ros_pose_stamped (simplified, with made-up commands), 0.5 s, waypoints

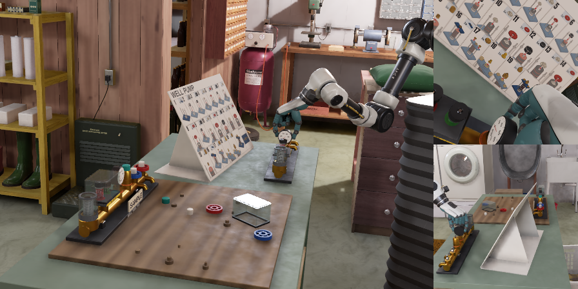R 467 -403 989, 0 -2 -100, 50 -87 2, 26, tips 13 19 124, 14 75 125, 7 45 63, -10 41 57, -22 42 52. Base. Camera 1891 809 1482, -65 -71 -28, -75 66 4
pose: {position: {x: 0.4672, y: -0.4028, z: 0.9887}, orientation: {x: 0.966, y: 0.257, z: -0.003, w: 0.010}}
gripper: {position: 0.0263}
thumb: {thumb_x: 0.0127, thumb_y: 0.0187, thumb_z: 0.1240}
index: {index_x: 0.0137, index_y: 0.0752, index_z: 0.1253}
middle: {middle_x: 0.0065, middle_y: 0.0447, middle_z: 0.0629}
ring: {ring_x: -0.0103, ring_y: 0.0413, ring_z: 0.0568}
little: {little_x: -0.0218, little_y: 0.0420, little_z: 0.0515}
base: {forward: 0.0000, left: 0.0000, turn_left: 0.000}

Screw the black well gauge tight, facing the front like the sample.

pose: {position: {x: 0.4674, y: -0.4012, z: 0.9887}, orientation: {x: 0.998, y: -0.064, z: -0.003, w: 0.019}}
gripper: {position: 0.0115}
thumb: {thumb_x: 0.0171, thumb_y: 0.0486, thumb_z: 0.1162}
index: {index_x: 0.0190, index_y: 0.0427, index_z: 0.1153}
middle: {middle_x: 0.0066, middle_y: 0.0447, middle_z: 0.0628}
ring: {ring_x: -0.0105, ring_y: 0.0415, ring_z: 0.0567}
little: {little_x: -0.0217, little_y: 0.0419, little_z: 0.0506}
base: {forward: 0.0000, left: 0.0002, turn_left: 0.000}
